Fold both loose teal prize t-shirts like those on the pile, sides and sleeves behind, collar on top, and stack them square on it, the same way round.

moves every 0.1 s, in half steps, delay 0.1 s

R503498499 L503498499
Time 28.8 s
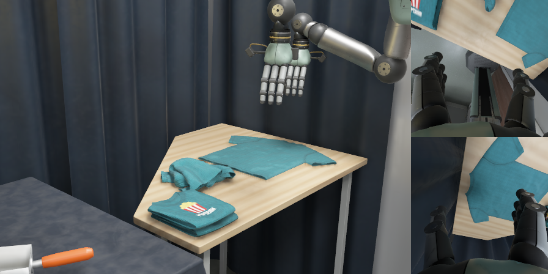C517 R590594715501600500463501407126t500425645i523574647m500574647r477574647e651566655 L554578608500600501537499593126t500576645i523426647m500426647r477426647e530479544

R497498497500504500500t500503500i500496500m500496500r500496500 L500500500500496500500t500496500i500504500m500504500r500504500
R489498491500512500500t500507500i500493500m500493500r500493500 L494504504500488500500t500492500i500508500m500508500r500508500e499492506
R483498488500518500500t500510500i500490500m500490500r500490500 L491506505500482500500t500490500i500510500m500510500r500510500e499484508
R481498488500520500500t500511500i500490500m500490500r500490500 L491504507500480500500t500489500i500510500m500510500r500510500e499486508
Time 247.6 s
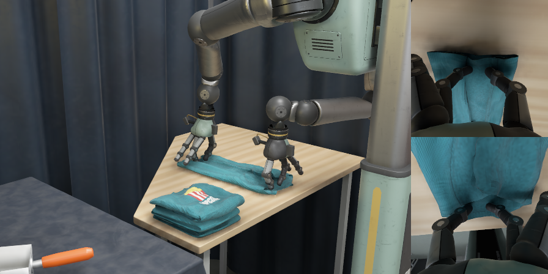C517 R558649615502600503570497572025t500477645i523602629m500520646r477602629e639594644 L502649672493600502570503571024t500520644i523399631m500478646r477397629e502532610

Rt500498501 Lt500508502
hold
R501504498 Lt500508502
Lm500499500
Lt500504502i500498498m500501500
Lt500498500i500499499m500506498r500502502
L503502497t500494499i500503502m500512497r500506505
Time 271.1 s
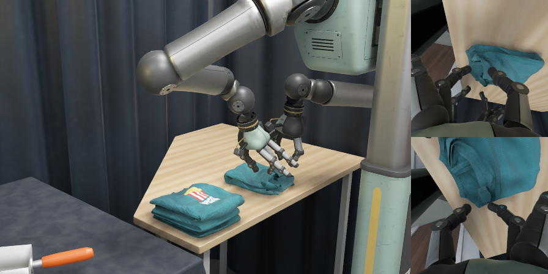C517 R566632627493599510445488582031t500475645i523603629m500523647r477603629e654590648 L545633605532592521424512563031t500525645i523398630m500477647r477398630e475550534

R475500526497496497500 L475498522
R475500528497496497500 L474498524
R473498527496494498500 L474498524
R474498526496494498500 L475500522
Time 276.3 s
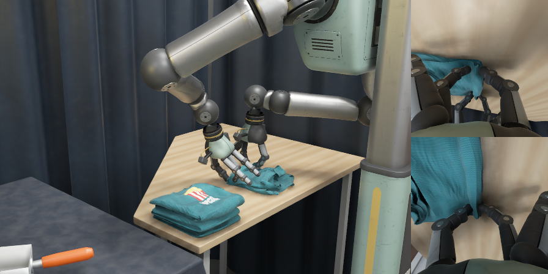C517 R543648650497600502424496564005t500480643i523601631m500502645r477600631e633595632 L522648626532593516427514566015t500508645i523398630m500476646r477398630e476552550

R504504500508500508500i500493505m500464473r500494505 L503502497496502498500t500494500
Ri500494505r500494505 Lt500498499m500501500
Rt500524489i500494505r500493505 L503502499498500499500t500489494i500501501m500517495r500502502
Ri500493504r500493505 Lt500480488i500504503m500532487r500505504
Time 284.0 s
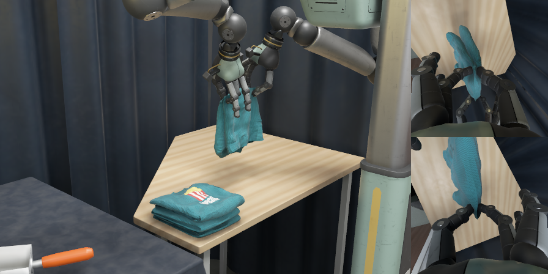C517 R539582643464593512433466566003t500482643i523578645m500502646r477578645e641566643 L517582619495588547433462564002t500502643i523423645m500482644r477422645e470509530

B487518500
L503496493 B479530500
B473540500
B469546500
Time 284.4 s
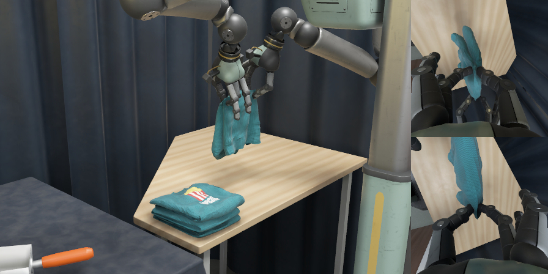C517 R538582629464593511433466566003t500482643i523578645m500502646r477578645e640566629 L516582606495588547433463564002t500502643i523423645m500482644r477422645e468509515

B468546500
B470543500
B475536500
B482526500
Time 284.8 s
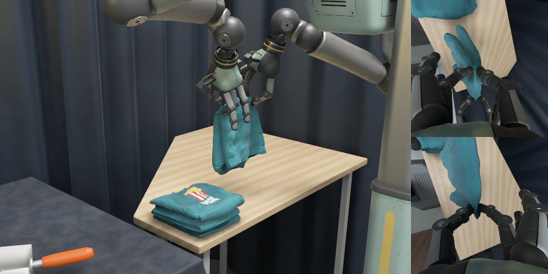C517 R534582604464593512433466566003t500482643i523578645m500502646r477578645e637566605 L512582580495588548433462563002t500502643i523423645m500482644r477422645e465509493

B490514499
hold
hold
hold
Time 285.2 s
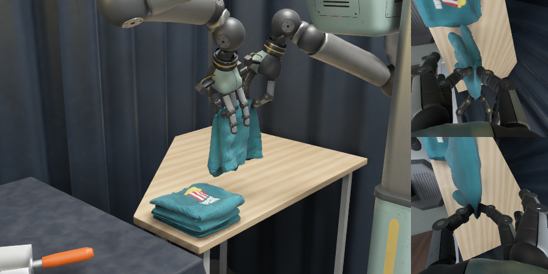C517 R534582601464593512433466566003t500482643i523578645m500502646r477578645e637566601 L512582578495588547433462564002t500502643i523423645m500482644r477422645e465509489

hold
hold
hold
hold
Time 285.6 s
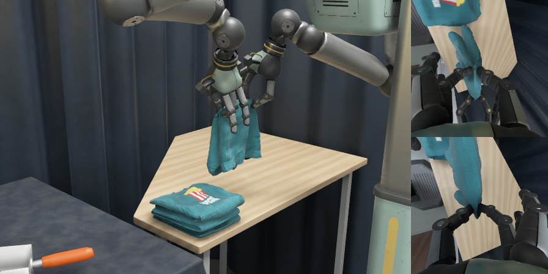C517 R534582601464593512433466566003t500482643i523578645m500502646r477578645e636566601 L512582577495588547433462564002t500502643i523423645m500482644r477422645e465509488

hold
hold
hold
hold
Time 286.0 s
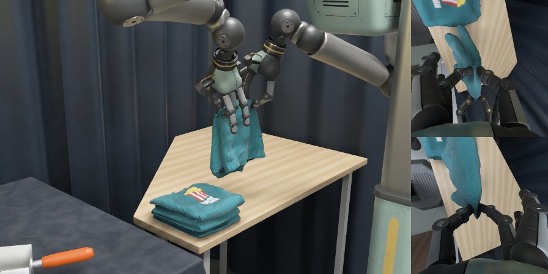C517 R534582601464593512433466566003t500482643i523578645m500502646r477578645e636566601 L512582578495588547433462564002t500502643i523423645m500482644r477422645e465509488

hold
R493498497 L493498497
R480498496 L480498496
R470498494503500499500 L470500494
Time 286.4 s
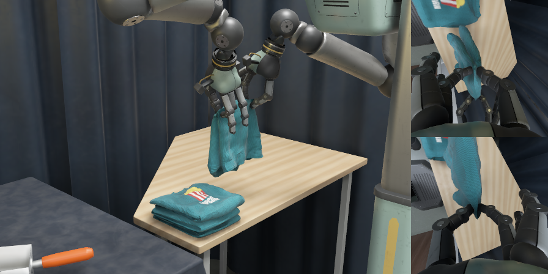C517 R532582601464593512433466566003t500482643i523578645m500502646r477578645e634567601 L510582577495588547433462564002t500502643i523423645m500482644r477422645e465508486

R462498492 L462500492
R454498491 L456500492
R450498489502500501500 L449500491
R448498490 L446500490
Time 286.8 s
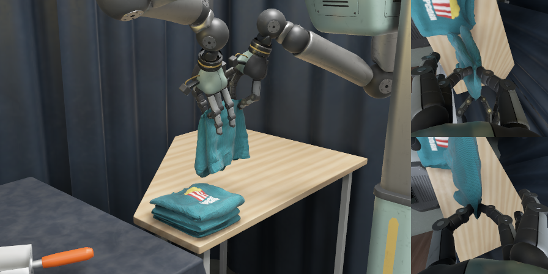C517 R522582599465593514433465566003t500482643i523578645m500502646r477578645e622567603 L500582576495588547433462564002t500502643i523423645m500482644r477422645e466505477

R448498490503500499500 L448498490
R448498490 L448498490
R447496492 L447500492
R447496492502500501500 L447500492
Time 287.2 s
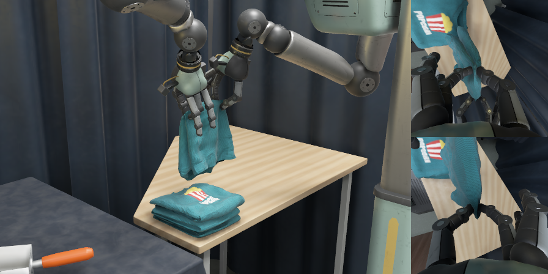C517 R509582597466593515433465566003t500482643i523578645m500502646r477578645e610566604 L487583574495588547433462564002t500502643i523423645m500482644r477422645e467502470

R448498490 L448500490
R448498490503502499500 L448500490
R449498491 L449500491
R448496490502500501500 L447498492
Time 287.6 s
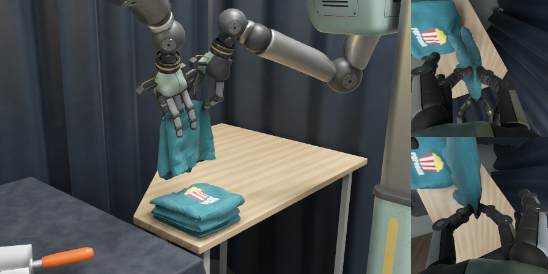C517 R497582596467593517433465565003t500482643i523578645m500502646r477578645e597563604 L475583572495588547433462564002t500502643i523423645m500482644r477422645e468499466

R448498490502500501500 L448498490
R456498492 L456498492
R464496493502500501500 L461500494500498500500
R470496494 L469498495
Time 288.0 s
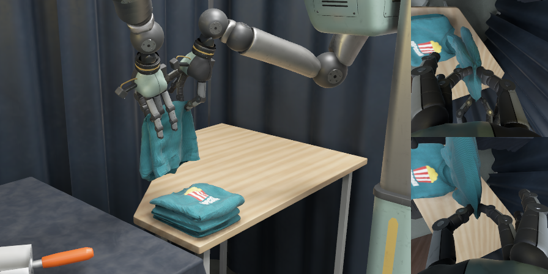C517 R486582594468593518433464565003t500482643i523578645m500502646r477578645e587559603 L463583570495588547432462563002t500502643i523423645m500482644r477422645e469498464

R477498497502500501500 L478498495
R489498500 L490498498
hold
R504498500
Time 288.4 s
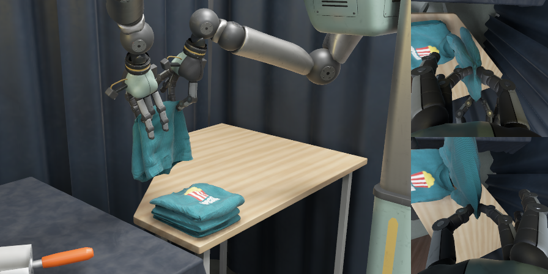C517 R482582593468593519433463565003t500482643i523578645m500502646r477578645e584557602 L460584570495588547432462563002t500502643i523423645m500482644r477422645e469497464

hold
hold
L503498499
hold
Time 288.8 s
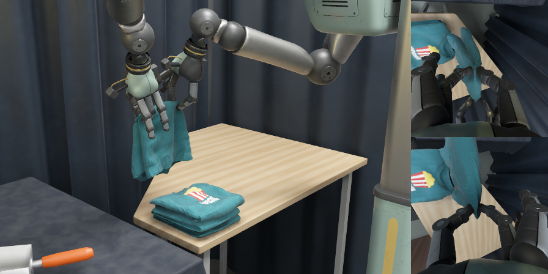C517 R482582593467593519433463565003t500482643i523578645m500502646r477578645e584557602 L460583570495588547432462563002t500502643i523423645m500482644r477422645e469497464

hold
hold
hold
hold
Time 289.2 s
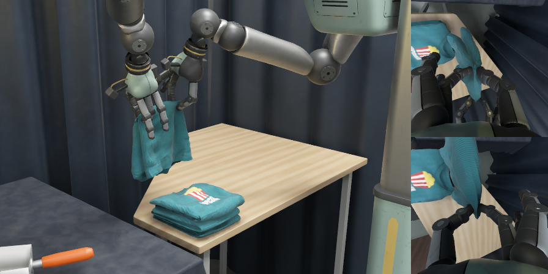C517 R482582593467593519433463565003t500482643i523578645m500502646r477578645e584557602 L460583570495588547432462563002t500502643i523423645m500482644r477422645e469497464

hold
hold
hold
hold
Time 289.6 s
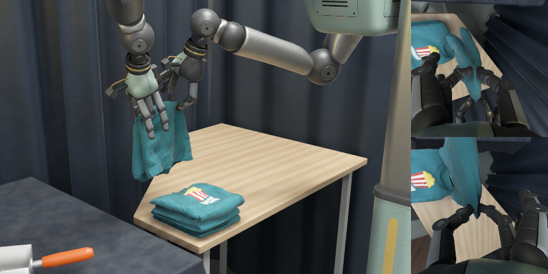C517 R482582593467593519433463565003t500482643i523578645m500502646r477578645e584557602 L460583570495588547432462563002t500502643i523423645m500482644r477422645e469497464

hold
hold
hold
hold
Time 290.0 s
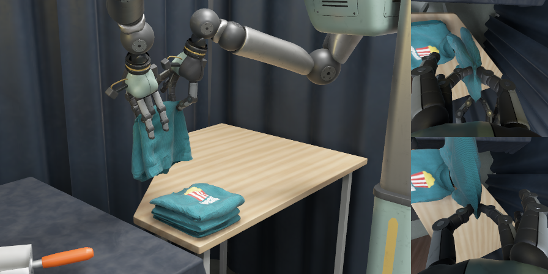C517 R482582593467593519433463565003t500482643i523578645m500502646r477578645e584557602 L460583570495588547432462563002t500502643i523423645m500482644r477422645e469497464

hold
R504506502 L504506502
R506516502 L506516501
R508522501 L509522500
R512524498 L512522498
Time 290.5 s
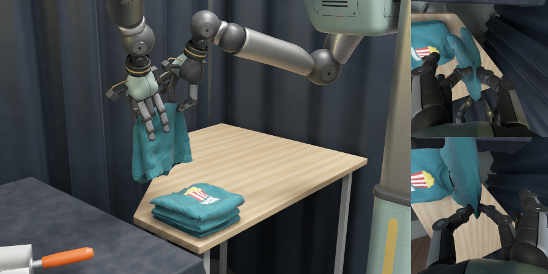C517 R482584593467593519433463565003t500482643i523578645m500502646r477578645e585558602 L460585570495588547432462563002t500502643i523423645m500482644r477422645e469498464

R515524496 L515524496
R519524491 L518524493e500502500
R525524483502500501500 L522524484
R530524476 L528522475501502503500
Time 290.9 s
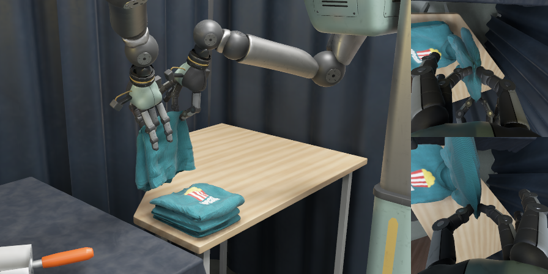C517 R486590592467593519433463565003t500482643i523578645m500502646r477578645e590560604 L463592568495588547432462563002t500502643i523423645m500482644r477422645e469500464

R532522472503500503500 L532522472503502503500
R532522472 L531522474503500503500
R531524474503500503500 L530522476503500503500
R530524476503500503500 L527522477505500504500
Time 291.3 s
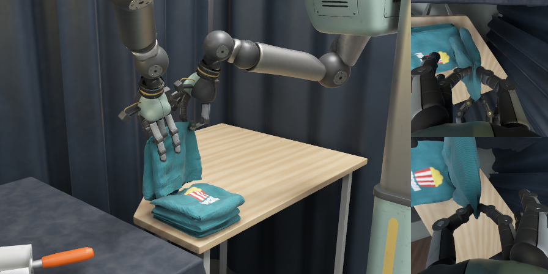C517 R492596586466592521434461564003t500482643i523578645m500502646r477578645e594561608 L469597562493587548433460563002t500502643i523423645m500482644r477422645e472500459

R528524475502500505500 L527522477505500504500
R528524475502500505500 L528522475503500503500
R530524476505500504500 L530524476503500503500
R528522475 L527524477505500504500
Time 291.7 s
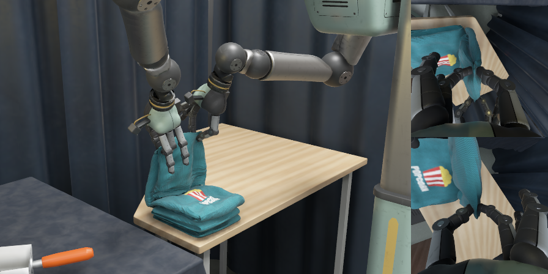C517 R498601580463590524435457563003t500482643i523578645m500503646r477578645e596560613 L475603557491586551434457562002t500502643i523423645m500482644r477422645e475501454

R528526475503502503500 L527524477505500504500
R528528475505502504500 L527524477505500504500
R527528477505500504500 L527526479504500506500
R527528477503500503500 L527526479504500506500
